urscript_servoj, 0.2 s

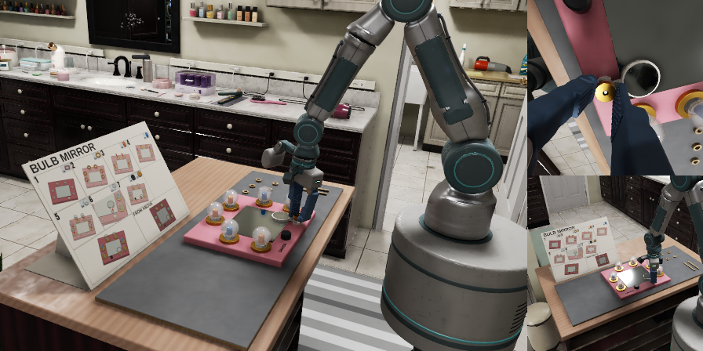R joints -29 24 132 -7 20 131, 396 188 60, 8 0 -100, 99 -11 8, 25. Torso joints 200. Base. Camera -321 1061 609, 65 -67 -37, -70 -71 6
servoj([-0.4988, 0.4253, 2.2981, -0.1179, 0.3500, 2.2874])
rq_move(184)
set_torso([0.200])
set_base([0.000, 0.000, 0.0000])

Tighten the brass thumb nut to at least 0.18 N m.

servoj([-0.5079, 0.4284, 2.2936, -0.1756, 0.3780, 2.7549])
rq_move(211)
set_base([0.000, 0.000, 0.0002])
